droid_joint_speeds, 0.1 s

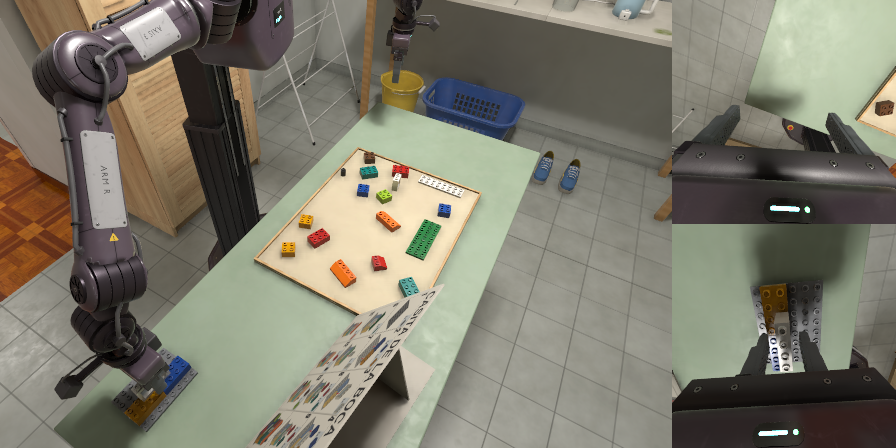R joints 65 103 -124 61 -36 29 -9, 93 -750 52, 0 0 -100, -95 33 0, 38. L joints -49 130 28 120 -53 9 149, 403 280 178, 0 0 -100, 0 -100 0, 110. Torso joints 806. Base. Camera 478 -962 795, -14 66 -74, 97 22 1

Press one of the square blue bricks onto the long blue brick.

[-0.16, 0.55, 0.88, 0.82, -0.66, -0.56, -0.17, 0.66, 0.00, -0.01, -0.01, -0.01, 0.00, 0.00, -0.01, 0.00, 0.000, 0.000, 0.000, 0.00]
